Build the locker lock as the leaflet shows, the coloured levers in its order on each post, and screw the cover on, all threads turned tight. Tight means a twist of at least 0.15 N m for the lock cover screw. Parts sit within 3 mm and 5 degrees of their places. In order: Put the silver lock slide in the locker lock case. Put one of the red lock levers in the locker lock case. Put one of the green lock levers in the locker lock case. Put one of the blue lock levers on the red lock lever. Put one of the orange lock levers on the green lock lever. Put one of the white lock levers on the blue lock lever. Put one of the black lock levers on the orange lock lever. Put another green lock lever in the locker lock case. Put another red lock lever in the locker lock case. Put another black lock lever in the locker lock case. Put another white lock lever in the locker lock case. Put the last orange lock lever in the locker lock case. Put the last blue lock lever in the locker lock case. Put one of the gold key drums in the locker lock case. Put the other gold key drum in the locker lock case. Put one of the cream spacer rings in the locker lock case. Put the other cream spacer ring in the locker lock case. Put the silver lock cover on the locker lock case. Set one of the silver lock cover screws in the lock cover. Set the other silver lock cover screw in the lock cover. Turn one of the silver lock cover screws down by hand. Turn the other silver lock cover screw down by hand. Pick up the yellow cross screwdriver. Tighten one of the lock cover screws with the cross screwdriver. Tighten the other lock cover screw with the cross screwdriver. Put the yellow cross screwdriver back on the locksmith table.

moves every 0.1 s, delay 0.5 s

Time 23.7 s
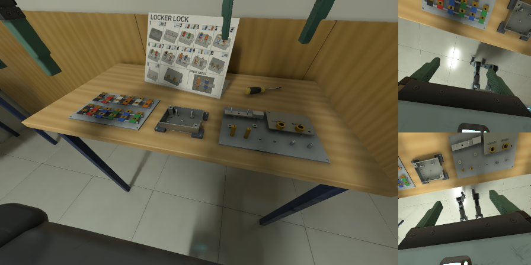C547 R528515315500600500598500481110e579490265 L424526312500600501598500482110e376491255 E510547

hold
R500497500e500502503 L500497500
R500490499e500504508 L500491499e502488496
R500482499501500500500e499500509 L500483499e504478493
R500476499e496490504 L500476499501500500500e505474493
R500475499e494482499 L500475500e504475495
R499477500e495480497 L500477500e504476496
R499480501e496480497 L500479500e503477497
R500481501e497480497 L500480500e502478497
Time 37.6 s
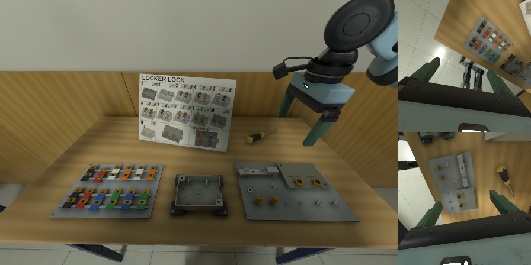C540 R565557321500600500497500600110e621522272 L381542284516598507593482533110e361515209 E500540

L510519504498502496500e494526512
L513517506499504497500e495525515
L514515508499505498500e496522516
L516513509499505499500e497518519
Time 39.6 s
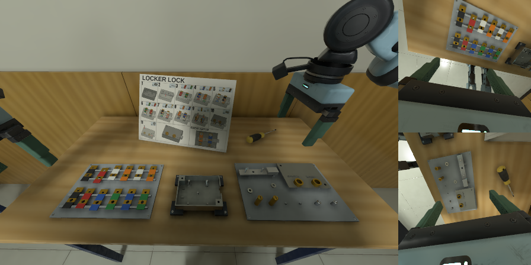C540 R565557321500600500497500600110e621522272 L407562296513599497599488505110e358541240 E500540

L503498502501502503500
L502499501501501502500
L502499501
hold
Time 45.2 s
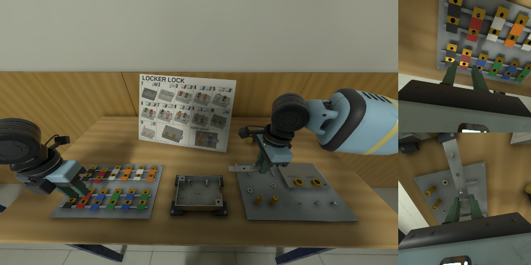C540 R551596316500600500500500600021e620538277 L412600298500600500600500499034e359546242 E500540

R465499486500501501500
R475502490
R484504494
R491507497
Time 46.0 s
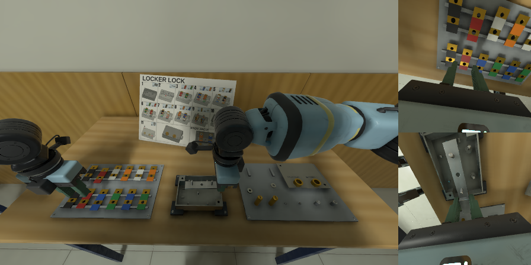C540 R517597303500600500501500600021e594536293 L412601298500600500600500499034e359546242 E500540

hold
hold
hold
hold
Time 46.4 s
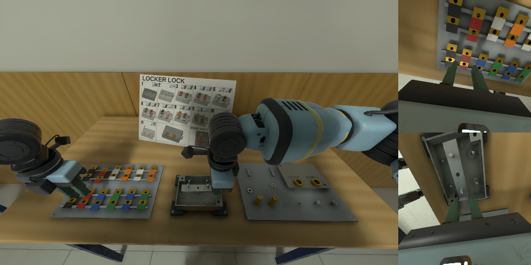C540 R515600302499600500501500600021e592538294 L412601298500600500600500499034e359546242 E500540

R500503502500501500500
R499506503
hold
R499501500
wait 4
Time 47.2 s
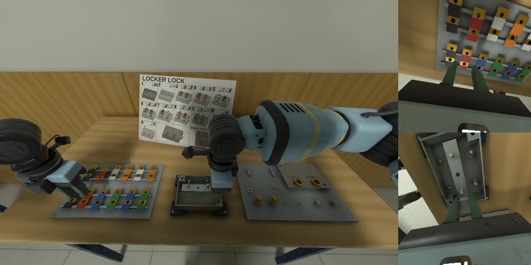C540 R515602303500600499502501600021e591539294 L412601298500600500600500499034e359546242 E500540

hold
R500500500
R500502500500501501500
R500503500
R500504500
R500504500
R500504500
R500504500
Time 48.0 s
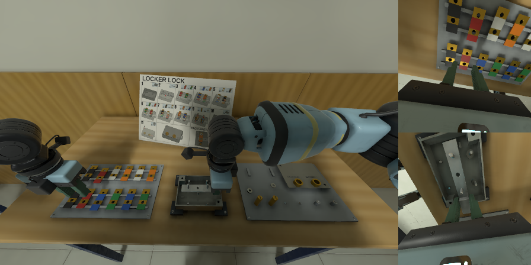C540 R515602303499600500502500600021e591540294 L412601298500600500600500499034e359546242 E500540

R500505500
R500505500
R500505500
R500504500
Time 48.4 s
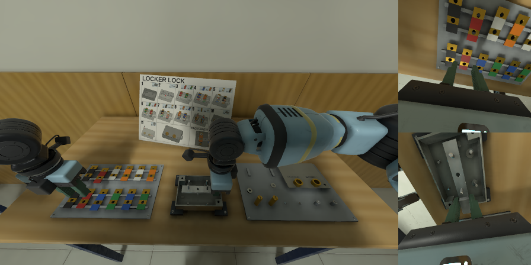C540 R515604303499600500503500600021e592541294 L412601298500600500600500499034e359546242 E500540

R500504500e500499500
R500504500e500499500
R499504500e499501501
R499504499
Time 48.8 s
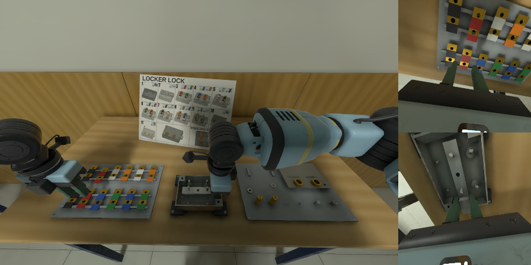C540 R515607303499600500503501600021e592542294 L412601298500600500600500499034e359546242 E500540

R500504499
R500502500
hold
R500500500
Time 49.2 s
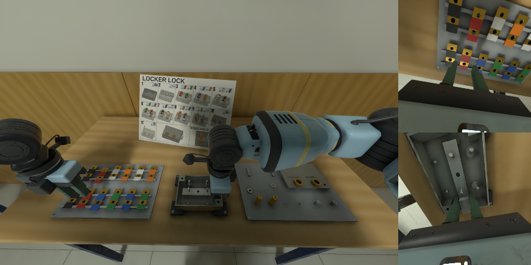C540 R515609303499600500503500600021e591542294 L412600298500600500600500499034e359546242 E500540

hold
hold
L501506502
L501512505
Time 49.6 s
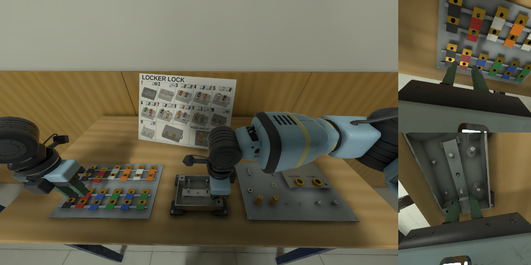C540 R515609303499600500503500600021e591542294 L412599298500600500600500499034e359546242 E500540

L500515505
L500515503
L500513501
L501511500
L500506500
L500502500
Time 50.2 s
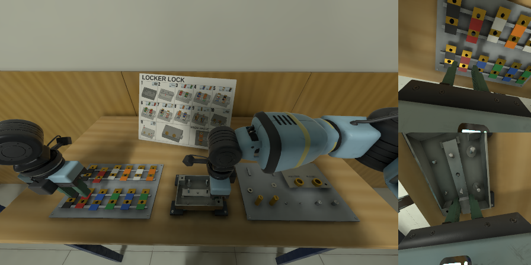C540 R515609303499600500503500600021e591542294 L412603299500600500600500498034e359547243 E500540

hold
R500501500500500500510 L500501500500501500484
R500501500500500500507
L500501500500500500500
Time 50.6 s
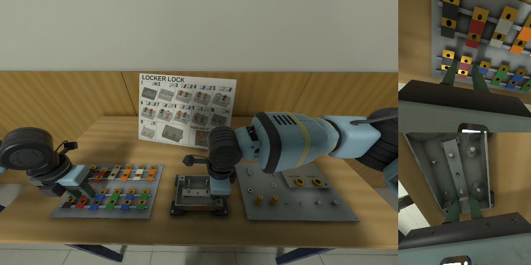C540 R515609303499600500503500600021e591542294 L412608300500600500600500499034e359548244 E500540

hold
R500498500 L500500500
R500489500 L500491500500500500492e500494500
R500479500 L501481500
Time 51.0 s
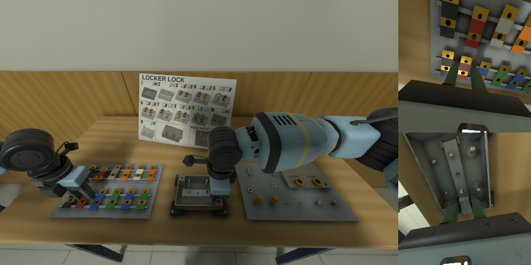C540 R515609303499600500503500600029e591543294 L412608300500600500600500498023e359548244 E500540

R503474500 L508474501
R506475499500502500500 L517475501500500500504
R507483500500505500500 L529482503
R507491500500508500500 L538493505
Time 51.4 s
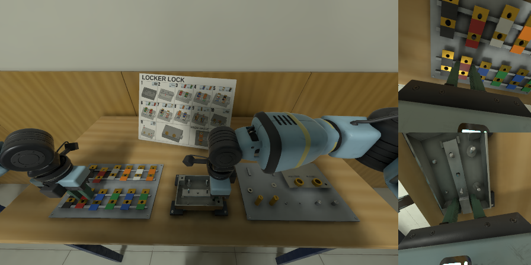C540 R515609303499600500503501600028e591542294 L412608300500600500600500498023e359548243 E500540

R508496499500510500500 L546498506
R510497498500511500500 L550499505e525495542
R513497498500513500500 L551499505
R515497497500515500500 L551499506
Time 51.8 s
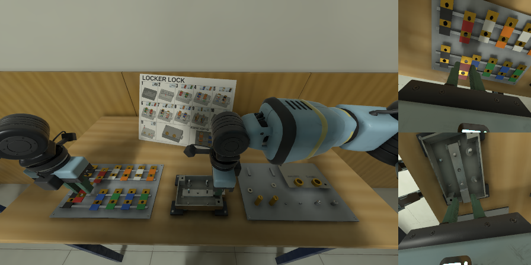C540 R517598303499600500506500600028e594537293 L419597300500600500600500498023e361545249 E500540

R517497497499516500500 L551500505
R519496497499517500500 L551499505500499499500
R519497497500518500500e517494489 L551499505e540498534
R519497497500518500500 L551499505e542495531
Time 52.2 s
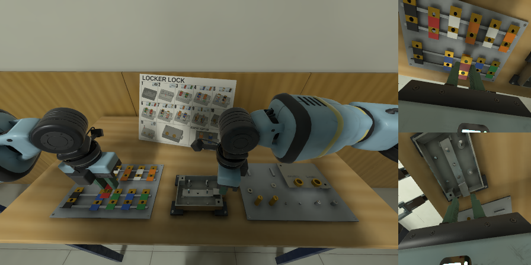C540 R521597302499600500520500598028e597536292 L438597302499600500600501498023e369545263 E500540

R519496497500517499500 L551499506500500500500
R519496497500517499500 L549499506
R519497497499518500500 L544500504
R519497497499518500500 L538500503
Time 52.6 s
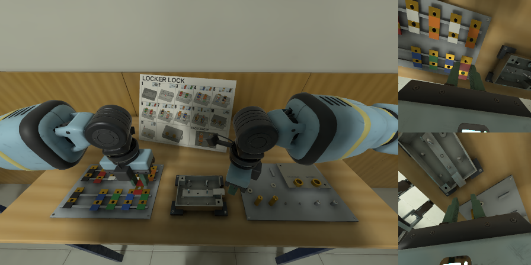C540 R528595301499600500544501590028e604536288 L460597304500600500600500499023e384544280 E500540

R518497497500517500500 L527502503
R518496497500517500500 L518505502
R519496497500518500500 L510509501
R519497497500518500500 L504510501
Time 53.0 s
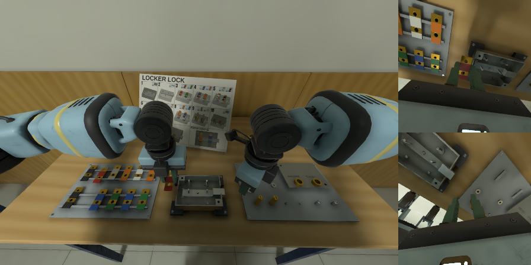C540 R537593299499600500566500575028e611533283 L482596307499600500600501499023e404543292 E500540

R519497497500517499500e514498486 L501506501
R519496497500517499500e514496485 L500502500
R518497497499518500500e515498484
R518498496499518500500 Le499498500
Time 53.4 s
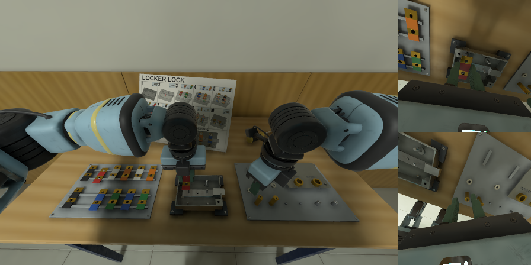C540 R545592298499600500584501554028e618533278 L493598307499600500600501499023e416544297 E500540

R518497496500517500500
R517496497500516500500
R514497498500513500500
R509498499500508499500
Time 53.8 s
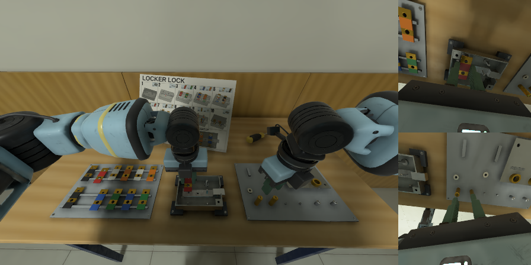C540 R554591296499600500596501527028e627533269 L493600308500600500600500499023e417546297 E500540

R505499500500504499500
R501500500
hold
hold
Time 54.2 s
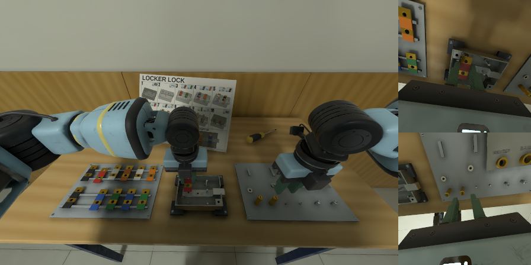C540 R561589295499600500600501505028e631533264 L493600308500600500600500499023e417545297 E500540

L500501499
L500503499
L500505498
L500505498500501499500
L500505498
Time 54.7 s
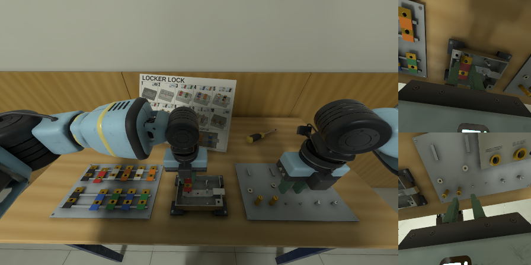C540 R563589294500600500600500499028e632533262 L493600308499600500600501499023e417545297 E500540

L500505499
L500506499
L500506500
L500505500
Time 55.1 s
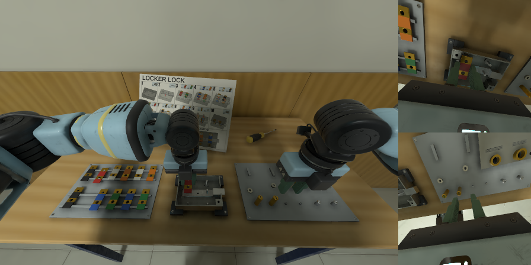C540 R563589294500600500600500499028e632533262 L493602307500600500600500499023e417545297 E500540

L500505500
L500505500
L500506500
L500506500
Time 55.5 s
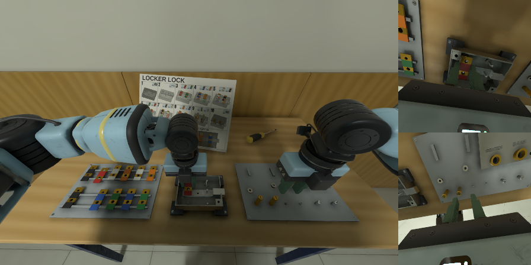C540 R562589294500600500600500499028e632533262 L493604307500600500600500498023e416547297 E500540

L500505500
L500505500
L500505500
L500504500
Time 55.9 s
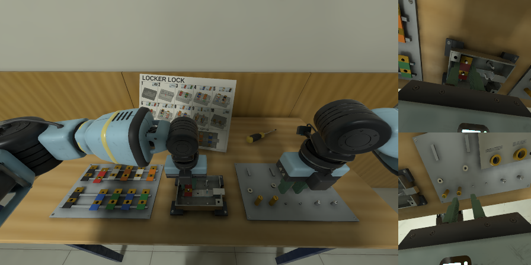C540 R563589294500600500600500499028e632533262 L493606307500600500600500498023e416548297 E500540

hold
hold
hold
L500501500500500500510
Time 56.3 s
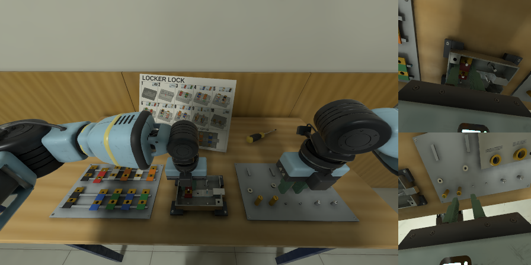C540 R563589294500600500600500499028e632533262 L493609307500600500600500498023e416550297 E500540

L500501500500500500507
hold
hold
L500496500
L500487500
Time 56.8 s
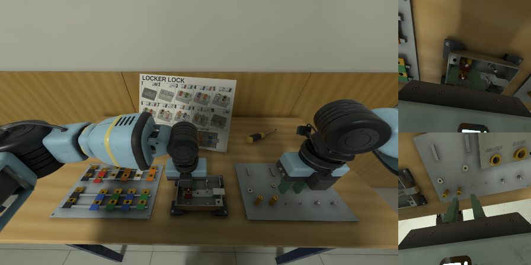C540 R563589294500600500600500499028e632533262 L493609307500600500600500498023e416550297 E500540

L498479500
L496476499e496484499
L491479498500500500504
L483486498
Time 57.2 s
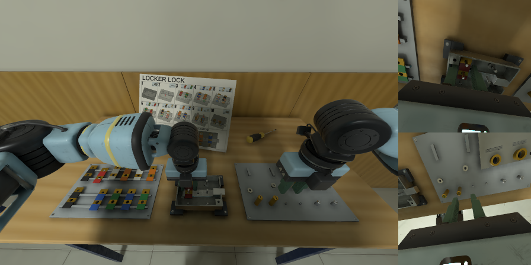C540 R563589294500600500600500499028e632533262 L493609307500600500600500498030e416550297 E500540

L473494496
L463499495
L456501493500500501500
L454501493500499501500e459498478
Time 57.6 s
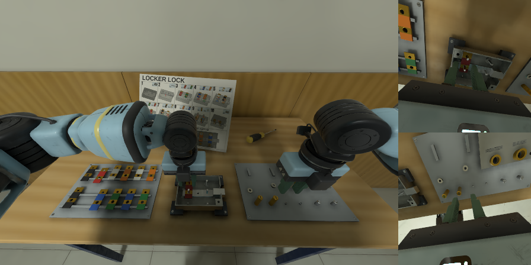C540 R563589294500600500600500499028e632534262 L492600306500600501600500498031e415546297 E500540

L458502493
L465503494500500501500
L474506496
L483510498
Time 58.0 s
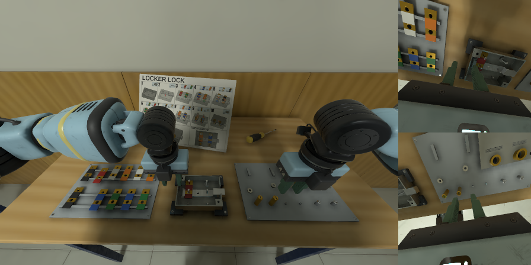C540 R563589294500600500600500499028e632534262 L479598305500600501600500498034e404544293 E500540

L491513499
L496514499
L499510500
L500505500
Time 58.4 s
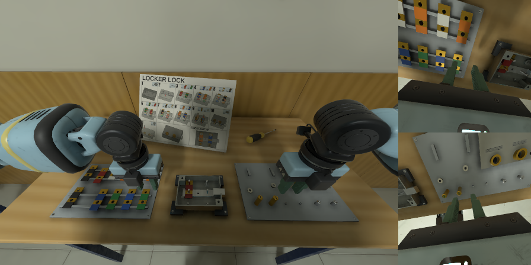C540 R563589294500600500600500499028e632534262 L462599302499600501600501498034e388544283 E500540

L500501500
hold
hold
hold
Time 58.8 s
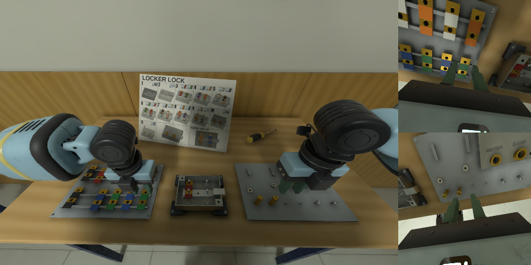C540 R563589294500600500600500499028e632534262 L458605301499600501600501498034e384548280 E500540

hold
hold
L500504500
L500508499
L500509499
L500507499
L500505499
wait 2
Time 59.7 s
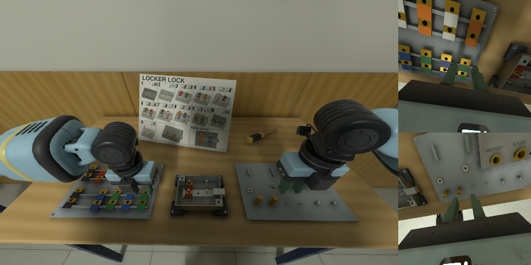C540 R563589294500600500600500499028e632534262 L458606301499600501600501498034e384548280 E500540

L500501500500500500484
hold
hold
hold
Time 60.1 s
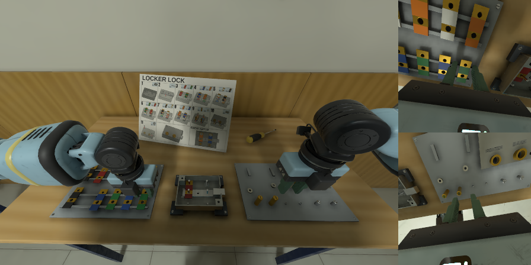C540 R563589295500600500600500499028e632534262 L458609301499600501600501498034e384550280 E500540

L500500499
L500491499499501500493
L501480500e500487501
L509474502
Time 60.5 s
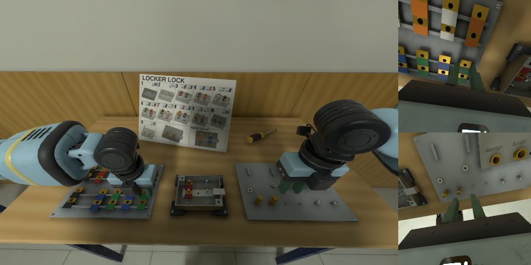C540 R562589294500600500600500499028e632534262 L458609301499600501600501499023e384550280 E500540

L519475503
L531484505
L541494507
L548500507
L551501508e549499524
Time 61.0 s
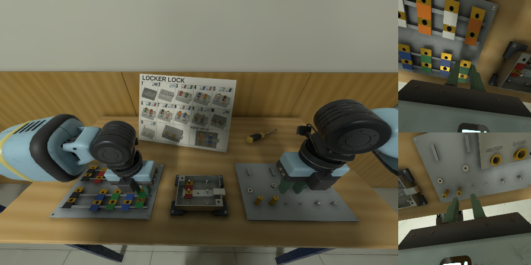C540 R563589294500600500600500499028e632533262 L459603301499600500600501498023e384547280 E500540

L553501508e551498521
L551501508e548498516
L547501507
L541502506
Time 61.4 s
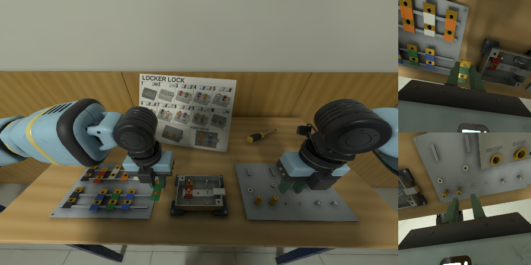C540 R563589294500600500600500499028e632533262 L473597303499600500600501498023e395543288 E500540

L529504504
L519505503
L510508502
L505511501
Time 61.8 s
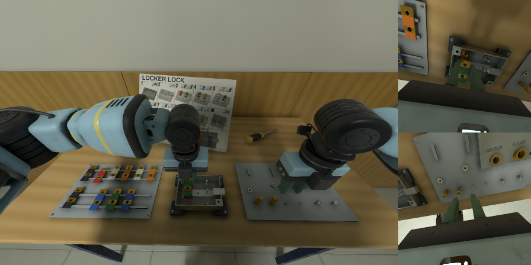C540 R562589294500600500600500499028e632534262 L496598307499600500600501498023e417543297 E500540

hold
L500503500
L500500500
hold
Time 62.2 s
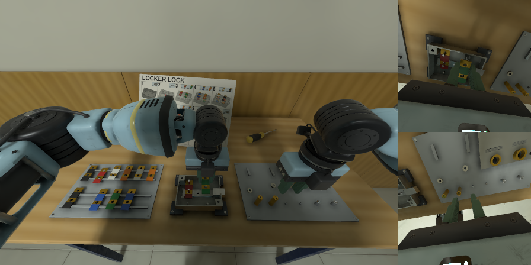C540 R563589294500600500600500499028e632533262 L508600308499600500600501498023e431545300 E500540

hold
hold
hold
L500501500
L500503501
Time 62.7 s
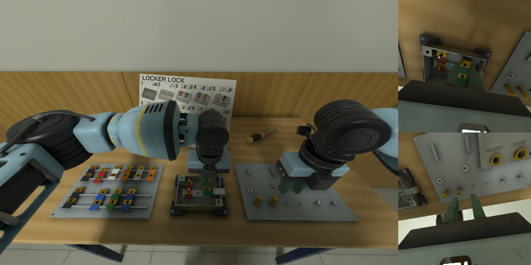C540 R563589294500600500600500499028e632533262 L508602308499600501600501498023e432546300 E500540

L500505501
L500505500
L500505500
L500505500
L500506500
L500506500
L500505500
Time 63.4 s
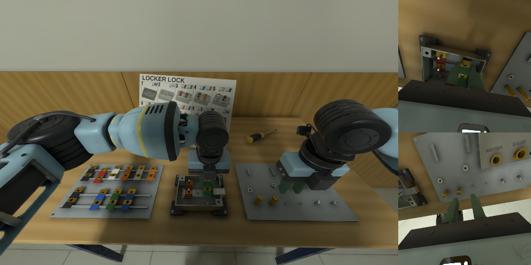C540 R563589294500600500600500499028e632533262 L508604309499600500600501498023e432547300 E500540

L500505500
L500506500
L500505500
L500503500
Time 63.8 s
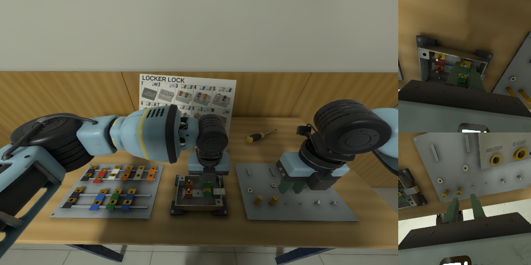C540 R563589294500600500600500499028e632533262 L508606309499600501600501498023e432548300 E500540

hold
hold
hold
L499500500500500500510
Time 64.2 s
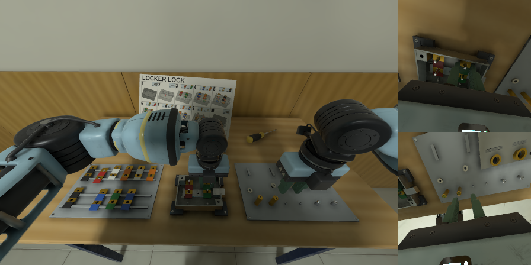C540 R563589294500600500600500499028e632533262 L508608309499600500600501498023e432550300 E500540

L499500500500500500507
L500500500
hold
L500495500
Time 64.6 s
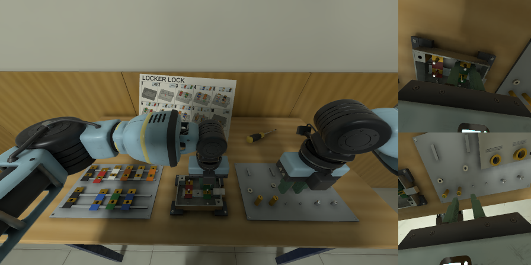C540 R563589294500600500600500499028e632533262 L508609309499600501600501498023e432550299 E500540

L500485500e499489500
L498478500500500500504e498484500
L495476499
L489480498
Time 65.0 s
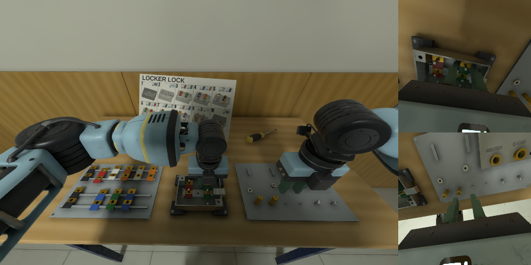C540 R563589294500600500600500499028e632533262 L508609309499600501600501498030e432550299 E500540

L480487497
L469495495
L459499493
L452501492
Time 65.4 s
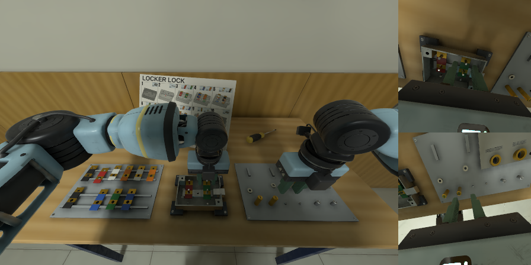C540 R563589295500600500600500499028e632534262 L507601309499600501600501498034e431545300 E500540

L450501492e453498484
L450501492
L450501492500499501500
L450502492
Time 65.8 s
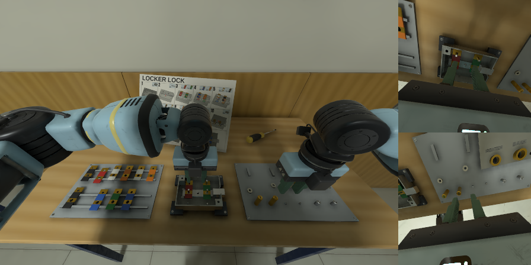C540 R562589295500600500600500499028e632534262 L497598307499600501600501498034e423544298 E500540

L449501492
L453501492500500500500e460499468
L460502493e467498470
L471505495
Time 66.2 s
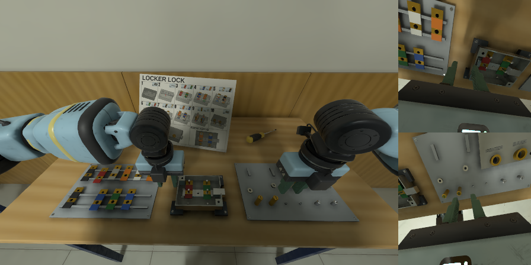C540 R563589294500600500600500499028e632533262 L475598303500600501600501498034e402543291 E500540

L481510497
L489514499
L495514499
L498511500
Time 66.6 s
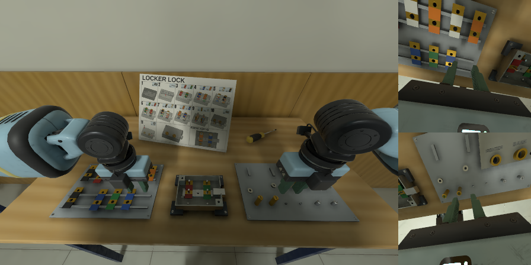C540 R563589294500600500600500499028e632533262 L454599300500600501600500499034e382544278 E500540

hold
L500501500
hold
hold
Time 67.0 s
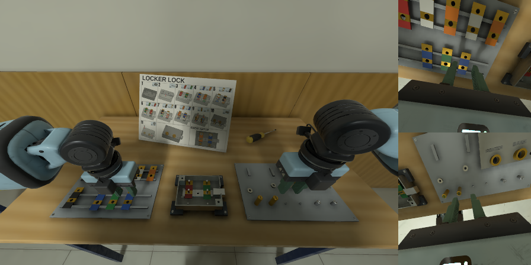C540 R563589294500600500600500499028e632534262 L447603299499600501600501498034e375546271 E500540

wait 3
L500504500
L500508501
L501509501
L501507501500501500500
L500504500
